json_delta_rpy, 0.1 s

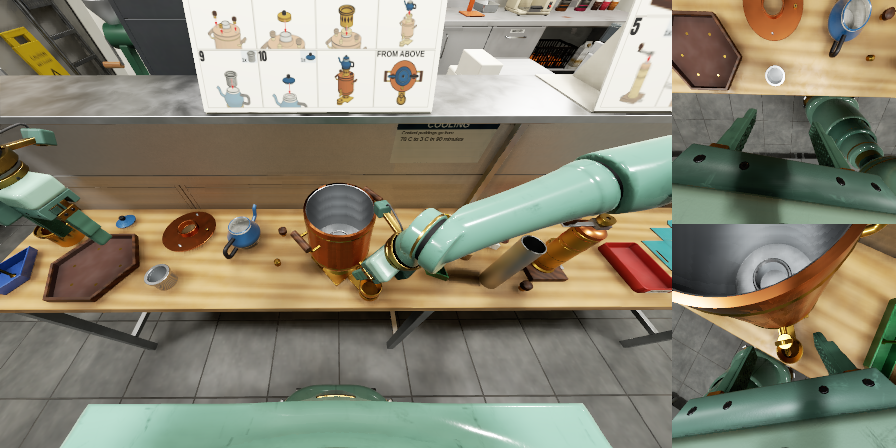R 394 -82 149, 32 27 -91, 65 -76 1, 80. L 379 448 284, 0 0 -100, -20 -98 0, 74. Base. Head 0 52. Camera 148 0 602, 62 0 -78, 0 -100 0

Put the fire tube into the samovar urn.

{"right": {"position": {"x": -2.7, "y": -4.7, "z": 9.8}}}
